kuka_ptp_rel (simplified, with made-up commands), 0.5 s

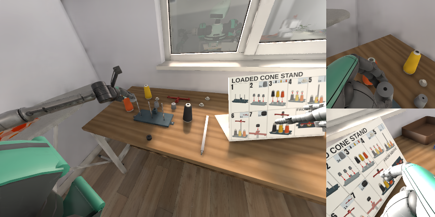R joints 71 57 -53 131 35 -80 119, 551 -130 238, 46 55 -70, 77 -64 1, 96, tips 15 -12 123, 23 106 124, 6 106 125, -10 40 66, -21 39 60. L joints 96 107 -90 124 37 -56 128, 497 511 182, 67 -15 -72, -23 -97 -2, 25, tips 15 -26 124, 24 -65 125, 6 -67 125, -10 -42 56, -22 -42 51. Torso joints 186. Base. Head 33 28. Camera 164 49 484, 63 47 -61, 53 -84 -11

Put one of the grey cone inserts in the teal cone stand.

L: PTP_REL {A1 -0.82, A2 -3.28, A3 -0.21, A4 -2.25, A5 -1.36, A6 -0.60, A7 1.03}
L: GRIP(10.0)
